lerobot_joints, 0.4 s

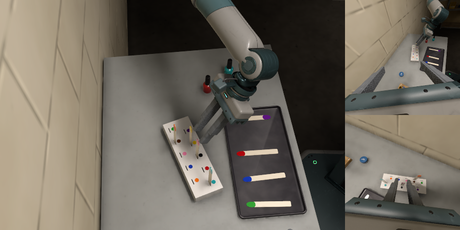R joints 76 67 -96 142 -140 87 100, 503 -354 171, 49 -18 -85, -35 -94 -1, 30. L joints 69 21 -43 81 -82 85 -45, 687 -9 376, -5 -79 -62, -99 10 -5, 128. Torso joints 830. Camera 912 35 1144, -34 -42 -84, -74 67 -4
{"right_j1.pos": 76.4, "right_j2.pos": 67.0, "right_j3.pos": -96.1, "right_j4.pos": 141.7, "right_j5.pos": -139.8, "right_j6.pos": 87.1, "right_j7.pos": 99.5, "right_grip.pos": 23, "left_j1.pos": 69.1, "left_j2.pos": 21.0, "left_j3.pos": -43.1, "left_j4.pos": 80.7, "left_j5.pos": -82.3, "left_j6.pos": 84.8, "left_j7.pos": -45.1, "left_grip.pos": 100, "t1.pos": 830.2}

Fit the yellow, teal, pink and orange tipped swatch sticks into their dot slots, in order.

{"right_j1.pos": 75.2, "right_j2.pos": 67.9, "right_j3.pos": -96.5, "right_j4.pos": 140.9, "right_j5.pos": -141.3, "right_j6.pos": 85.6, "right_j7.pos": 98.9, "right_grip.pos": 23, "left_j1.pos": 69.1, "left_j2.pos": 21.0, "left_j3.pos": -43.1, "left_j4.pos": 80.7, "left_j5.pos": -82.3, "left_j6.pos": 84.8, "left_j7.pos": -45.1, "left_grip.pos": 100, "t1.pos": 830.2}
